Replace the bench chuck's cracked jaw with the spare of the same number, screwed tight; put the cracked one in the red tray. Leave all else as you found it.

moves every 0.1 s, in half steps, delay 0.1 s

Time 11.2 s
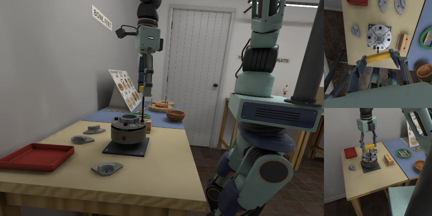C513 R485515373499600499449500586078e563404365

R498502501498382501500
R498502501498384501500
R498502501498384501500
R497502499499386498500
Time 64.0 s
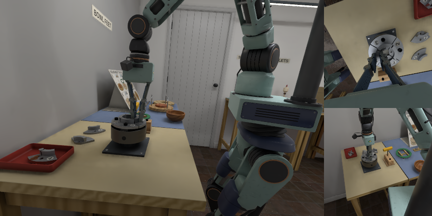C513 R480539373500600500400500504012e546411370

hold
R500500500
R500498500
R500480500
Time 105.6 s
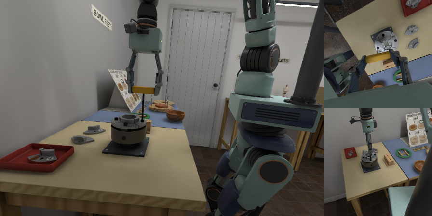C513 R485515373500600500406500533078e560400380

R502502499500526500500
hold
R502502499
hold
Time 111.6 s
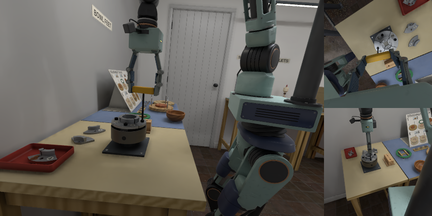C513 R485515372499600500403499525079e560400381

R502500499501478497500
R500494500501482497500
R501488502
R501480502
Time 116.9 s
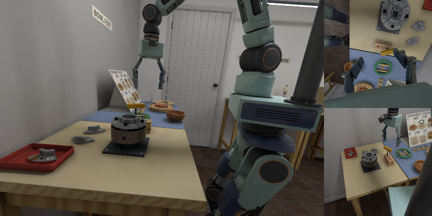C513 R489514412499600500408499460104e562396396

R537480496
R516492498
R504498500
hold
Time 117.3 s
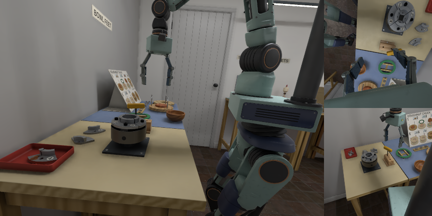C513 R494511411500600500408500460104e568394397

hold
hold
hold
hold
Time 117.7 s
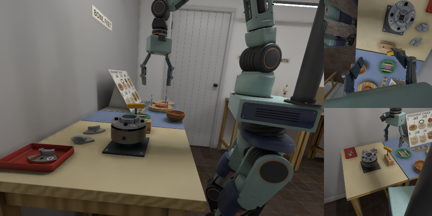C513 R494511411500600500408500460104e567394397

hold
hold
hold
hold
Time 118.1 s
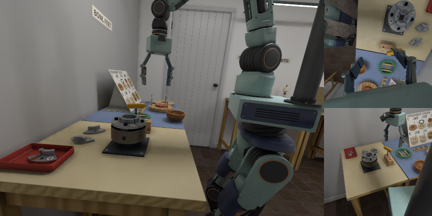C513 R494511411500600500408500460104e567394397

hold
hold
hold
hold
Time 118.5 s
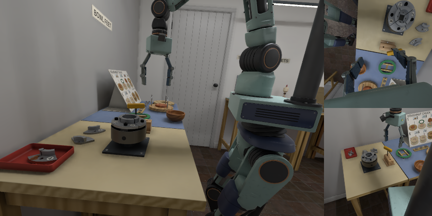C513 R494511411500600500408500460104e567394397

hold
hold
hold
hold
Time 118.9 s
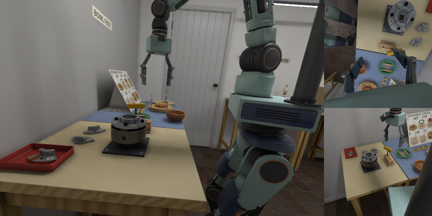C513 R494511411500600500408500460104e567394397

done
